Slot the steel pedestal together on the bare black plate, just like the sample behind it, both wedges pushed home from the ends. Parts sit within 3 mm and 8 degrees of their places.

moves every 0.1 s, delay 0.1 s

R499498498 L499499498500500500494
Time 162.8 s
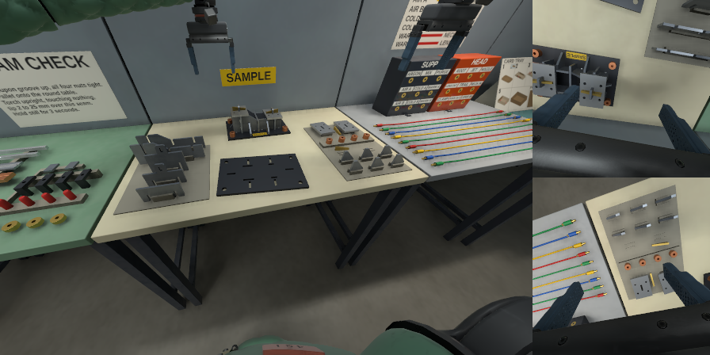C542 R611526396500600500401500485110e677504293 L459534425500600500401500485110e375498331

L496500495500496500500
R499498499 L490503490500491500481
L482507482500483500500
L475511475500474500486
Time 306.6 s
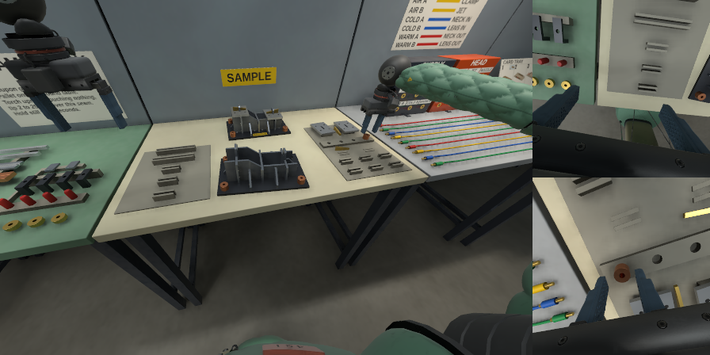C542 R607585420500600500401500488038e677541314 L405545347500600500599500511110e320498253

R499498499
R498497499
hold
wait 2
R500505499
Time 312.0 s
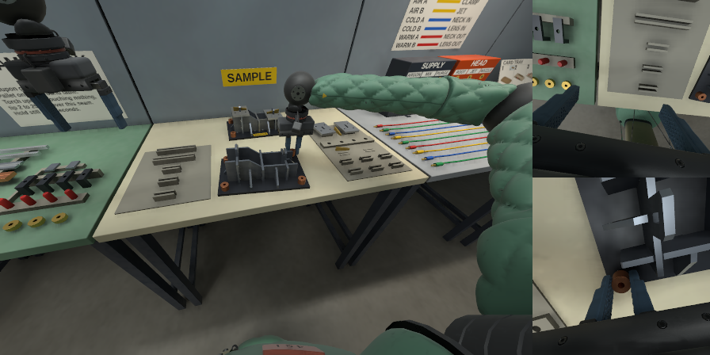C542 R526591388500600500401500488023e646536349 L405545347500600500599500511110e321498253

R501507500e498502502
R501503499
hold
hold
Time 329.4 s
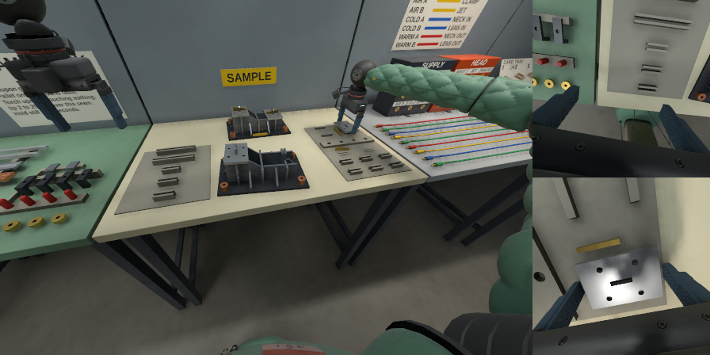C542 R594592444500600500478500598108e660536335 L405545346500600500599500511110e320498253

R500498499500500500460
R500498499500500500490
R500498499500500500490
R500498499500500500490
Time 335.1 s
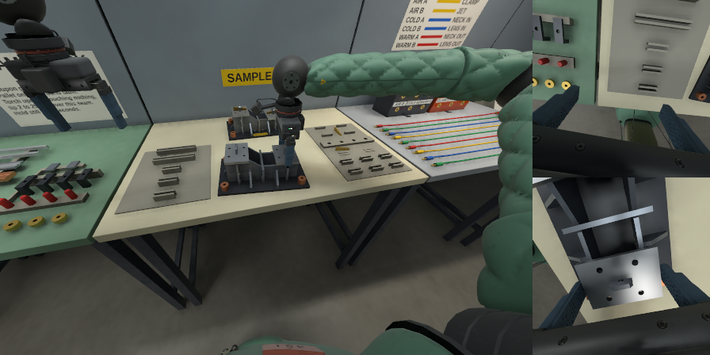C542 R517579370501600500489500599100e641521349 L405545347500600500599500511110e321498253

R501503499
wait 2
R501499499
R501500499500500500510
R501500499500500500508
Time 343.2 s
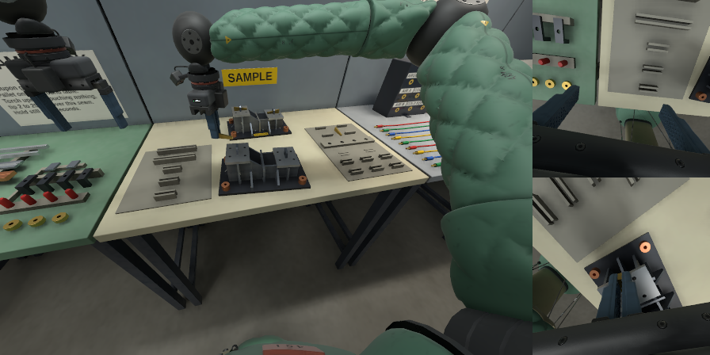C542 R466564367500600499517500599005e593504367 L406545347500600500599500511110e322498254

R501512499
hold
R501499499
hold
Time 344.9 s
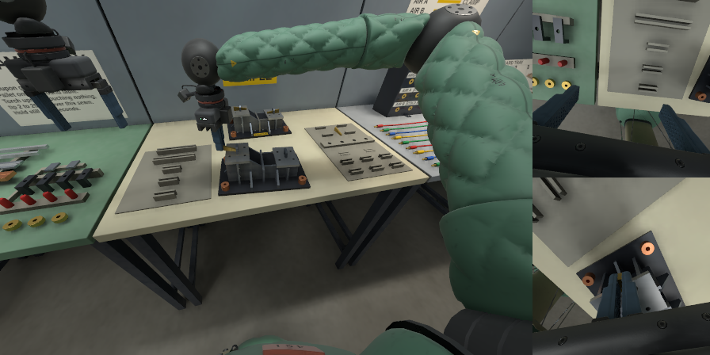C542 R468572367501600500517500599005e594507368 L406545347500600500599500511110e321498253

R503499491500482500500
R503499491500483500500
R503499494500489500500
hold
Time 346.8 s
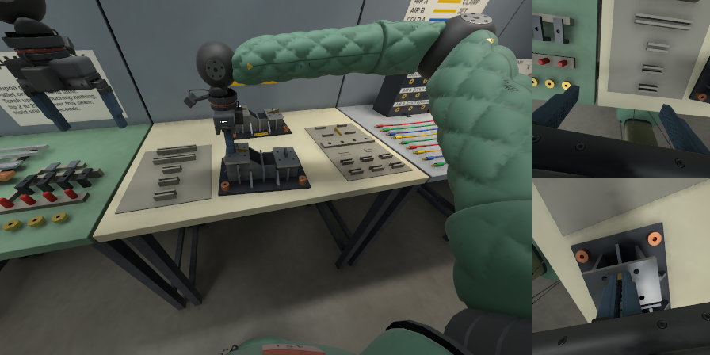C542 R476572365501600500489500599005e602510366 L406545347500600500599500511110e321498253

hold
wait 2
R501499499500500500512
hold
hold
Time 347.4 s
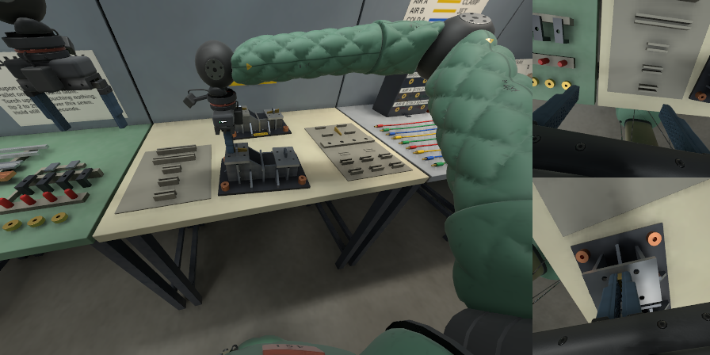C542 R476572365501600500489500599005e601510366 L406545347500600500599500511110e321498253

hold
hold
hold
R501488499
R501476499
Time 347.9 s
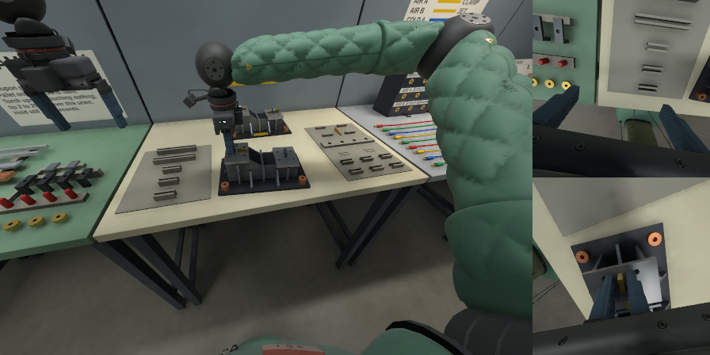C542 R476572365501600500489500599017e601510366 L406545347500600500599500511110e321498253

R503461500500499500500
R507454503500497500500
R521464513500491500500e515495493
R534481524500485500500e529507493
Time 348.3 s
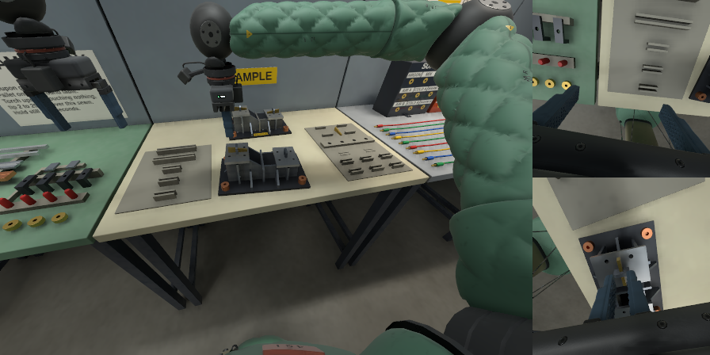C542 R478556366501600501486500599017e603504364 L406545346500600500599500511110e321498253

R542498529500482500500e534519494
R543507529500481500500e533523494
R542510529500481500500e531523493
R541510528500482500500e529523493
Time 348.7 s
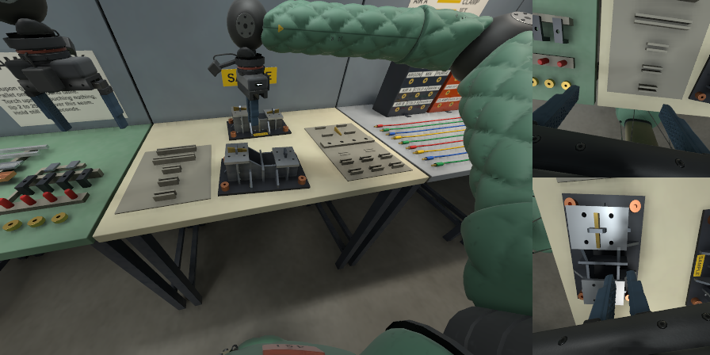C542 R495556379500600500460500592017e617510360 L406545347500600500599500511110e321498253

R541510527500482500500e528522492
R542510529500481500500e527521491
R542511529500481500500e524520491
R542511529500481500500
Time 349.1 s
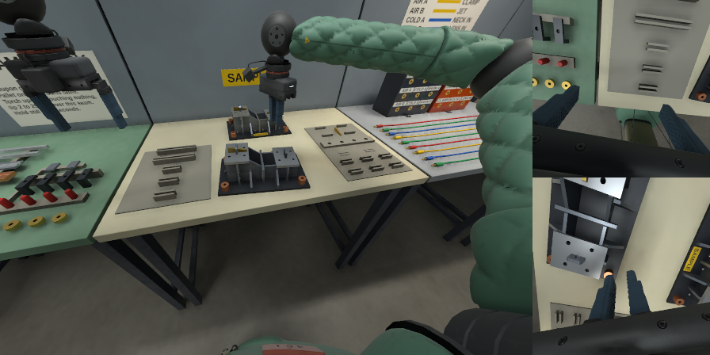C542 R510561390500600500439500579017e631518355 L406545347500600500599500511110e321498253

R542511528500481499500
R542510528501482499500
R541510528501482500500e518514490
R543511529500481500500e517514490
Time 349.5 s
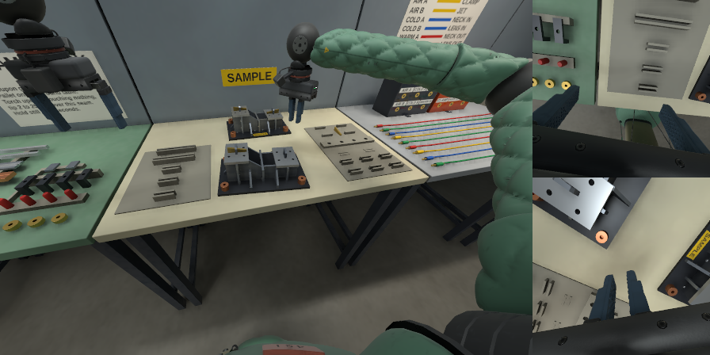C542 R530566404501600500418500557017e641526350 L405545347500600500599500511110e321498253

R542510529500481500500e515514491
R542510529500481500500e513513492
R542510529500481500500e511512493
R542511528500481500500e509510494
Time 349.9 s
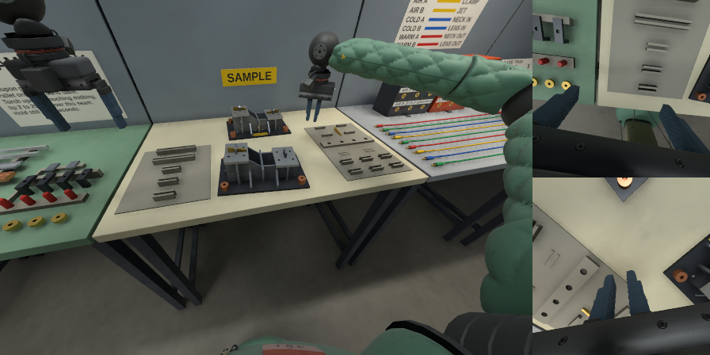C542 R547571417500600500405500531017e649531345 L405545347500600500599500511110e321498253

R541511528501481500500e507512496
R541509528501481500500e506512497
R542510529501481499500e504510498
R540511528501482499503e501507500
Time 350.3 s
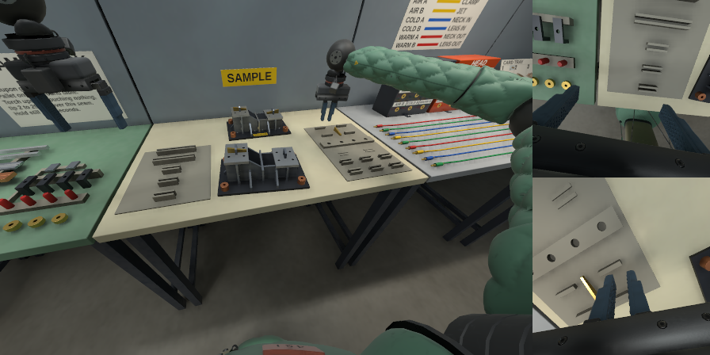C542 R565577429500600500400500503017e655536341 L405545347500600500599500511110e320498253

R539514528500482500500e500509501
R537515526500483500500e500510501
R525519517501489500500e498511504
R511519506501495499500e498509503
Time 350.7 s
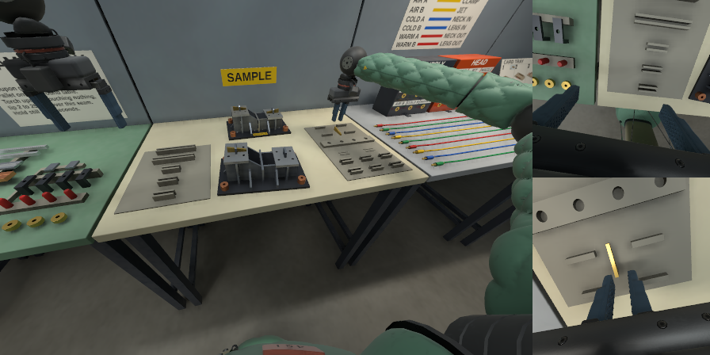C542 R581583441500600500402500478020e656538339 L405545347500600500599500511110e320498253

R502511500
R499503499
hold
hold
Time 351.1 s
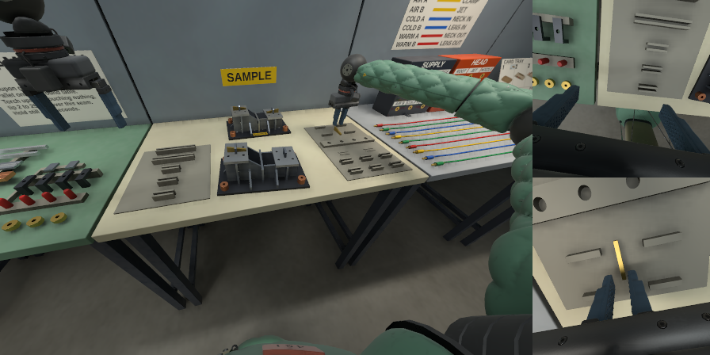C542 R582588442501600500403501476020e657540339 L405544346500600500599500511110e320498253

hold
hold
R499498499
R498498499
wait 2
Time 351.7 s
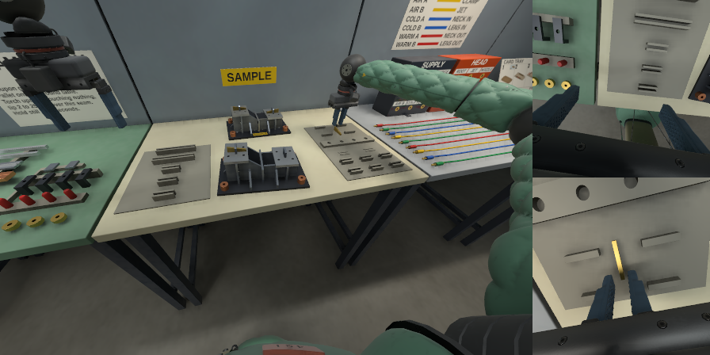C542 R582588442501600500403501476020e657540339 L405544346500600500599500511110e320498253

hold
R500505499500500501500
R500511499
R500514499
R500512499
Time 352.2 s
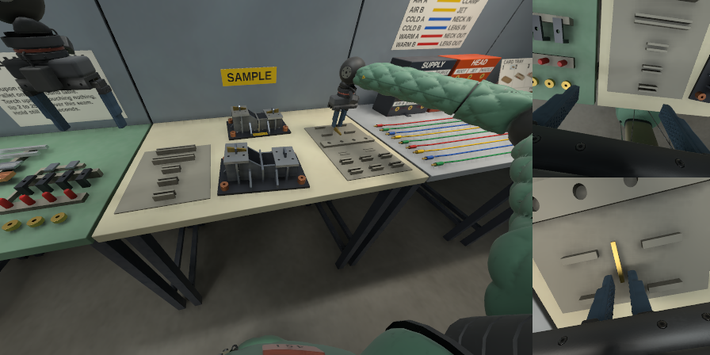C542 R582590442500600500403500476020e657541339 L405544347500600500599500511110e320498253

R500507499
hold
hold
R499498499500500500480
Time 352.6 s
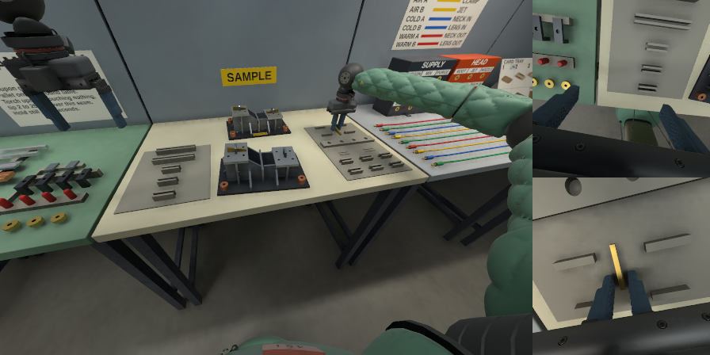C542 R582594442500600500403500476020e657543339 L405544346500600500599500511110e320498253

hold
hold
hold
hold
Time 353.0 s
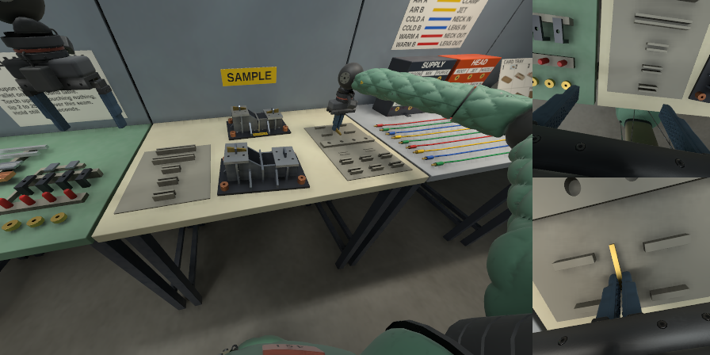C542 R582594442500600500403500476005e657543339 L405544346500600500599500511110e320498253

hold
R499489497500501500500
R495480492500503500500
R485477479500512500500
R474480465500521500500
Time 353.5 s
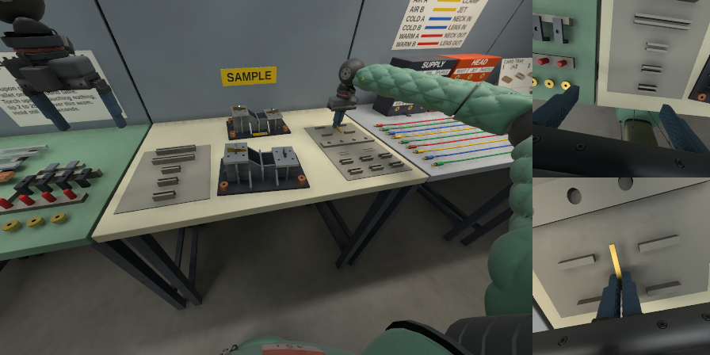C542 R580589439500600500402500480005e657542339 L405544346500600500599500511110e320498253

R469484458500525500500e502492497
R467487456500526500500
R466488455499526500500
R465488454499527500500
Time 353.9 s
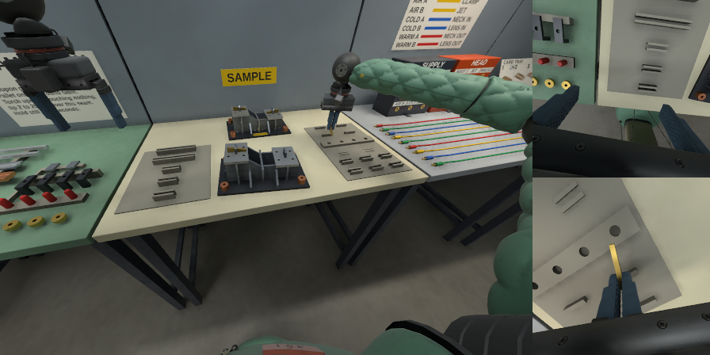C542 R567584422500600501401500517005e660538336 L405545347500600500599500511110e320498253

R466488455499527501500
R466488455500527501500e495492504
R466488455500527500500
R465488454499527500500
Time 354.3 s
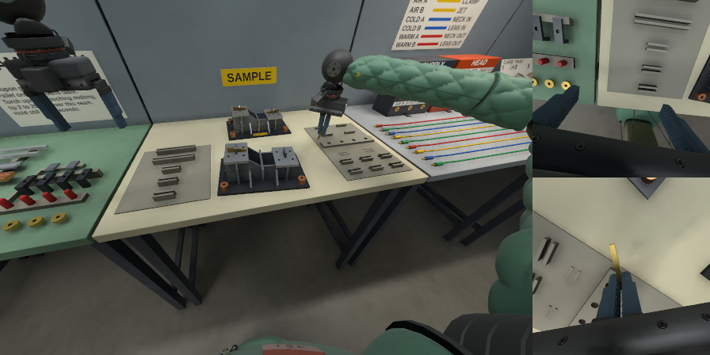C542 R553579404500600501416500554005e660536336 L405545347500600500599500511110e320498253

R466489455499527500500
R466488455499527500500e487488511
R467489456500526501500
R469493458500525501500
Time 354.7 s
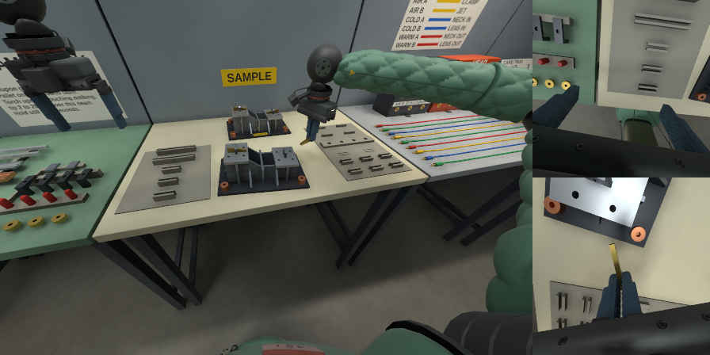C542 R538575385501600500443500582005e656531339 L405545347500600500599500511110e321498253

R479504470499517500500
R490513486499508500500
R498511495
R501503499500501501500
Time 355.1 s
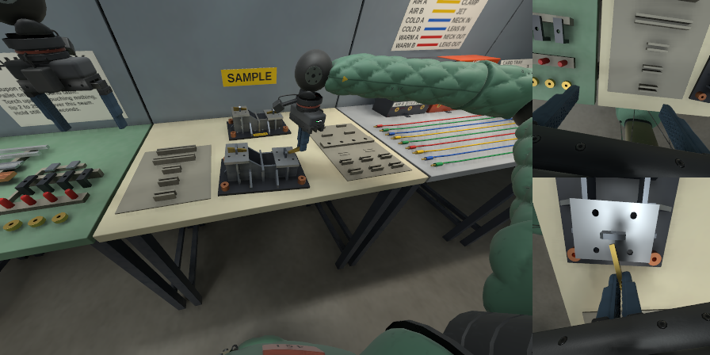C542 R531577375501600500461500592005e652529343 L405545347500600500599500511110e321498254

R501499499
hold
hold
R497499499
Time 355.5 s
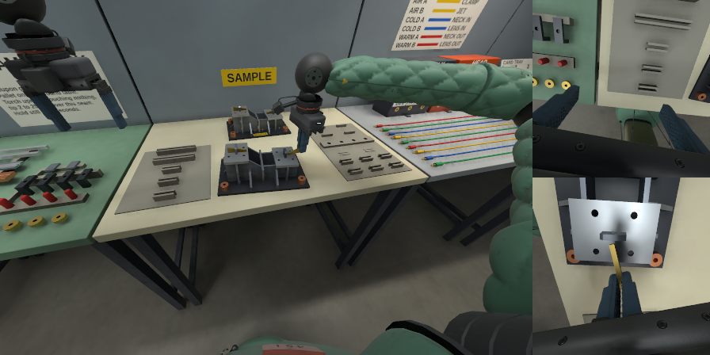C542 R531578375500600500462500592005e652530342 L405545347500600500599500511110e321498253

R494500499
R494499500
R497499500500502500500
R500499497500508500500e497498502
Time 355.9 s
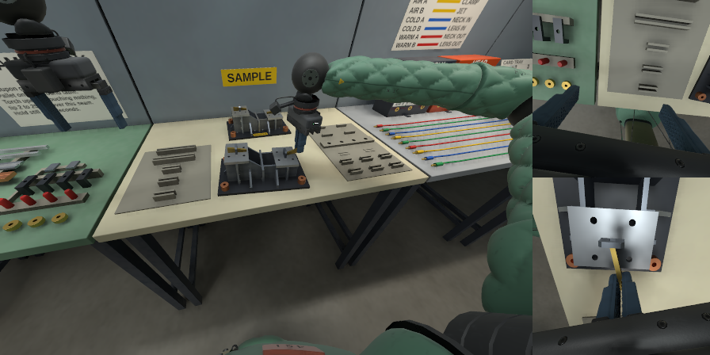C542 R529578375500600500462500592005e651530344 L405545347500600500599500511110e321498253

R502499494500515500500
R501498492501519500500
R500499491500518500500
R500499494500511500500
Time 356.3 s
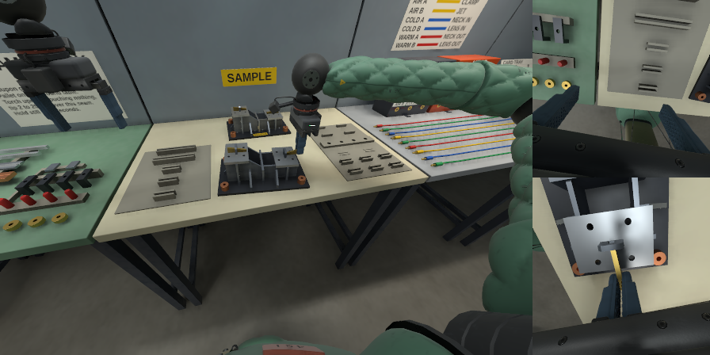C542 R529578372500600500483500599005e651529343 L405545347500600500599500511110e321498253

hold
hold
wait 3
R502499499
hold
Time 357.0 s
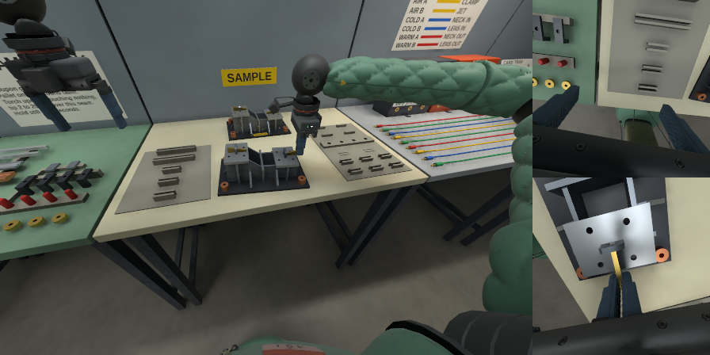C542 R529578371500600500489500599005e651528343 L405545347500600500599500511110e321498253

hold
hold
R494499498
R488500497
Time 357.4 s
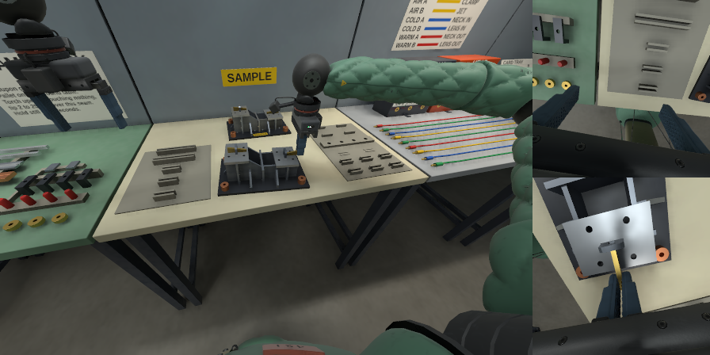C542 R529579371500600500489500599005e651529343 L405545347500600500599500511110e321498253

R485500497e487495511
R486499497e488496510
R489499497
R494499498
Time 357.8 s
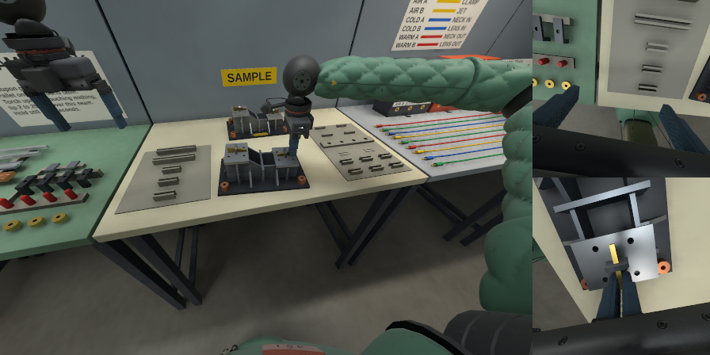C542 R523579371501600500489500599005e647526347 L405545347500600500599500511110e321498253

hold
hold
R501499499
R502499499
hold
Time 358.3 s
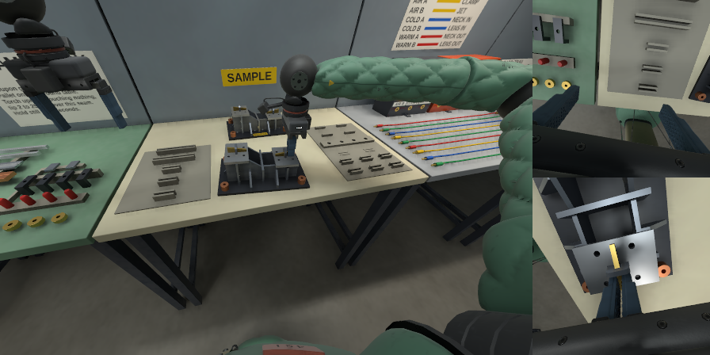C542 R521579371500600500489500599005e645526348 L405545347500600500599500511110e321498253

R502499499
hold
hold
R501499499500500500512
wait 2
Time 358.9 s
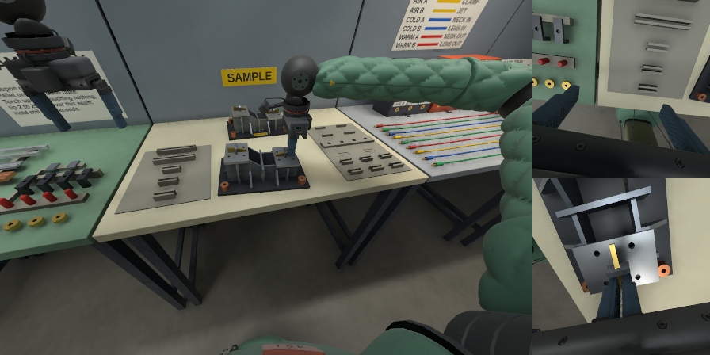C542 R522579371500600500489500599006e646527347 L405545347500600500599500511110e321498253

hold
hold
hold
R501490499
R501479499
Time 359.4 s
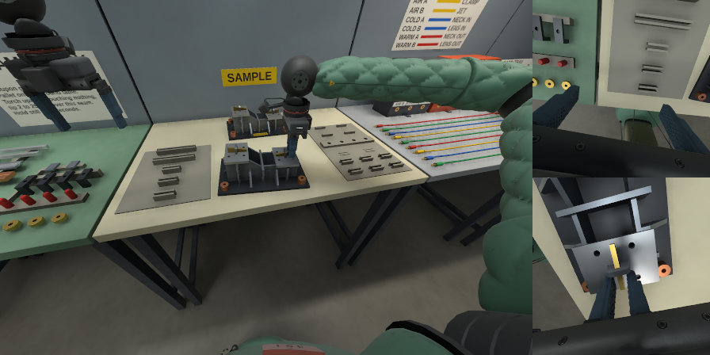C542 R522579371500600500489500599017e646527347 L405545347500600500599500511110e321498253

R501466499
R502457499500500500519e497483498
R508452502e501481494
R516452505500500500540e507485490
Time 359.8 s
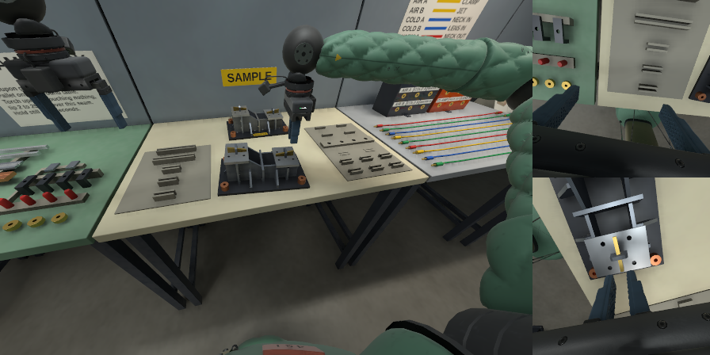C542 R522564371500600500489500599017e645522346 L405545347500600500599500511110e321498253

R524456507500500500540e510490488
R529459508500500500540e513493486
R530460509500500500534e513494486
R528464509500500500526e510495488
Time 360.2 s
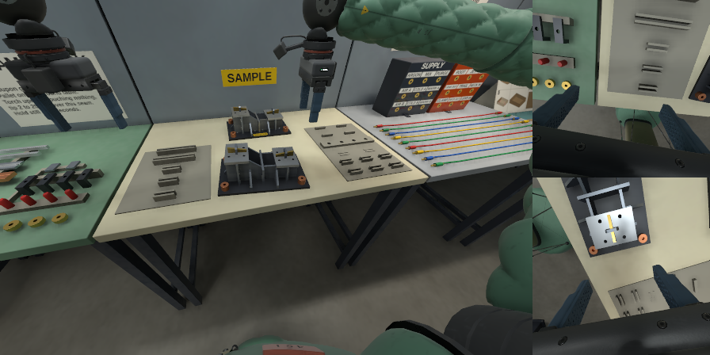C542 R533545374500600500489500599095e650516340 L405545347500600500599500511110e321498253

R522471506
R516480504
R508489502
hold
